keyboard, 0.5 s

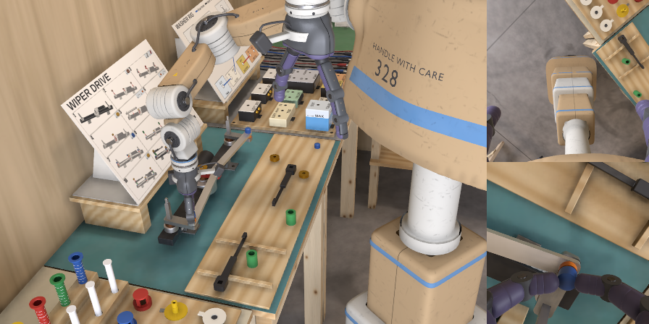R -181 824 1061, -2 100 3, 9 3 -100, 12, tips 0 -16 129, 0 13 130. L 69 389 738, 0 100 0, -54 0 84, 126, tips 0 75 146, 0 -74 147. Base. Camera 915, -4 54 84, 100 7 0

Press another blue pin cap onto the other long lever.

R> a1 f2 x12 thumb 0 2 -2 index 0 -3 -2
